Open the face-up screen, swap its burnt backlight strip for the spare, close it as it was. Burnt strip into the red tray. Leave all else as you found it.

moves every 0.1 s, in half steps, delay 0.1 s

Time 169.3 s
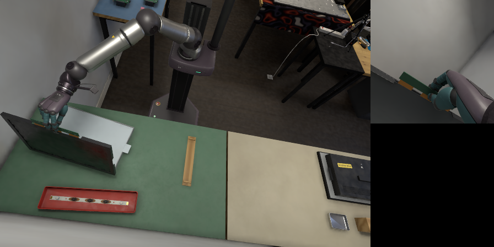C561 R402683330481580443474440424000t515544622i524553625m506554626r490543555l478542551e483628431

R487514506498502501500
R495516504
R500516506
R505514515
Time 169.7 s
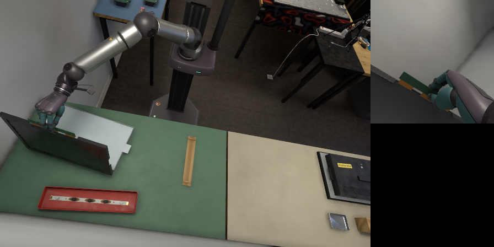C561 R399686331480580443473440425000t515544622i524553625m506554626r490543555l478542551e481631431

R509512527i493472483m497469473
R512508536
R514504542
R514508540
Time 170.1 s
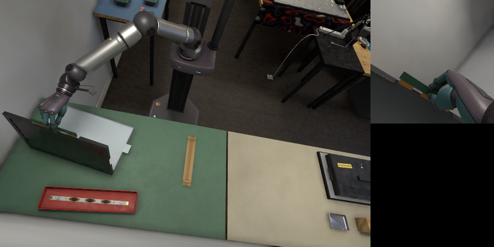C561 R399689334480580443472440425000t515544622i524554625m506554626r490543555l478542551e481630432

R514512535
R513514538494500502500e492486526
R517518549489500504500e487484536
R525526574477498508500
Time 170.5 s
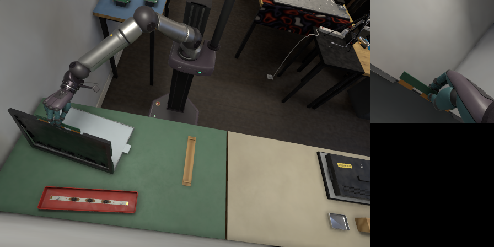C561 R401691339480580443472439425000t515544622i524554625m506554625r490543555l478542551e481627435

R532538599470498510500
R539554620460498514500
R541570632456500515500
R541586634453500516500
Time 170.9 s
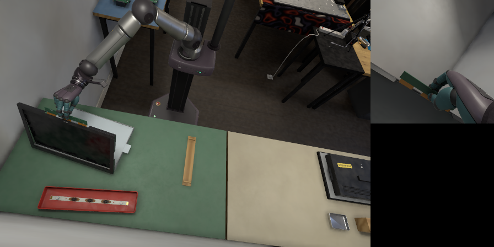C561 R404695351477570433476429434000t515545622i524554625m506554625r490543555l478542551e478625444

R541598632455500515500
R538610624458498514500
R536618617464498512500
R534626607472496510500
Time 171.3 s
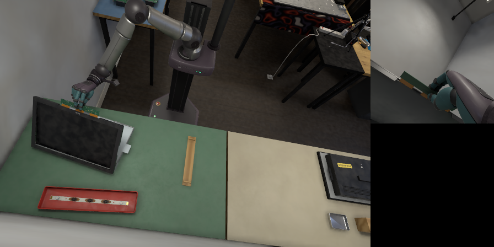C561 R410708370472551418483414452000t515544623i523553625m506554625r490543555l478542551e468633451

R531634597479496507500
R529642585487496505500
R525644574492496503500
R522638558496496501500e470628523
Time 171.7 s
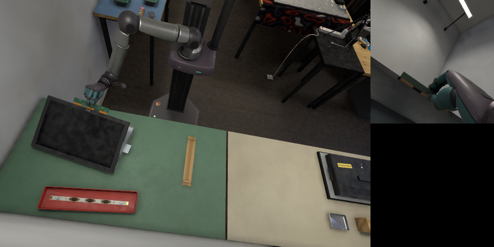C561 R414727385472538412488408464000t515543623i523553625m506553624r490543555l478542551e458652456

R517628545500496500500t509544470m497471475
R513604532
R512578521
R509546514t510546468m497472477
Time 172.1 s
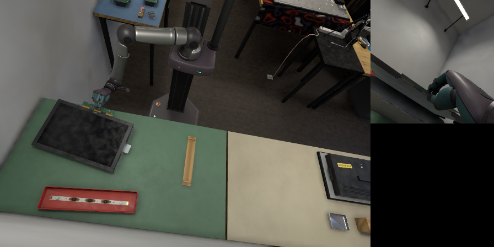C561 R416747392473537411489407465000t515541624i523552625m506552623r490543555l478542551e454671459

R507522508
hold
hold
hold
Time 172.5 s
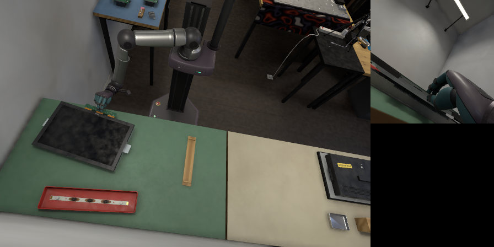C561 R417753394473537411489407465000t515541624i523552624m506552623r490543555l478542551e454677459

hold
R503498503502492499500
R504498505502486499500
R504500505502484499500
R506502506t509547467i494474484m497473478
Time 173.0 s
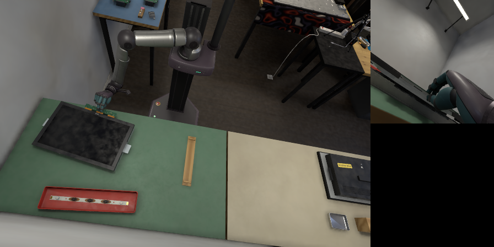C561 R417753394475536410490407465000t516541624i523552624m506552623r490543555l478542551e454677459

hold
hold
R506498504
hold
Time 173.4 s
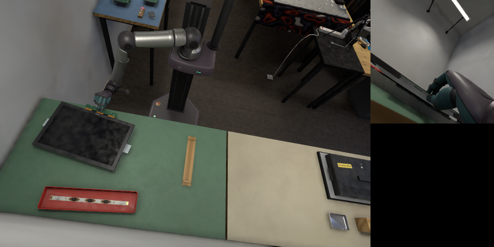C561 R417754394479536409492407465000t516541624i523552625m506552623r490543555l478542551e454679459

hold
hold
R506496504
R508496504
hold
R510496503
Rt508547467m498474479
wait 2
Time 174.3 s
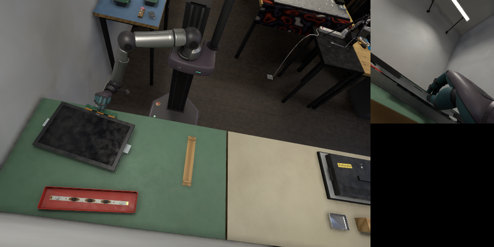C561 R417754394479536409492407465000t515541624i523552625m506552623r490543555l478542551e454679459

R504496501
hold
R504496499
hold
hold
R504496501t508547467m498474481
hold
hold
R506496500
hold
R508496499
R510496499
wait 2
